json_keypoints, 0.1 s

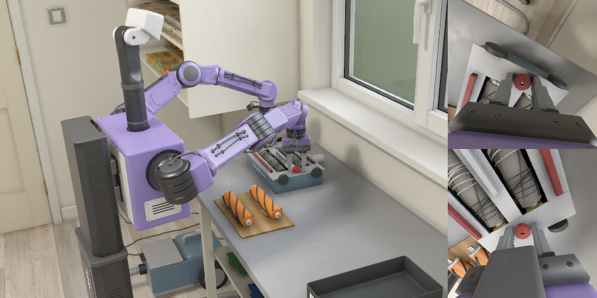R 610 28 77, 0 0 -100, 89 -46 0, 38. L 643 281 77, 0 0 -100, 98 18 0, 38. Base. Camera -382 -1545 964, 38 84 -40, 90 -44 -6
{"right": {"points": [609.9, 28.1, 197.0, 584.1, 41.0, 77.0, 635.6, 14.2, 77.1]}, "left": {"points": [643.8, 281.4, 197.1, 672.0, 286.3, 77.0, 614.9, 276.0, 77.2]}, "base": [0.0, 0.0, 0.000]}

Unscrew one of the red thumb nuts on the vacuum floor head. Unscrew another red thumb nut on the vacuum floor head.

{"right": {"points": [610.4, 28.1, 196.8, 597.4, 53.8, 76.8, 622.8, 1.6, 76.9]}, "left": {"points": [644.1, 281.2, 196.9, 669.7, 268.6, 76.8, 617.6, 293.9, 77.0]}, "base": [0.1, 0.0, 0.000]}
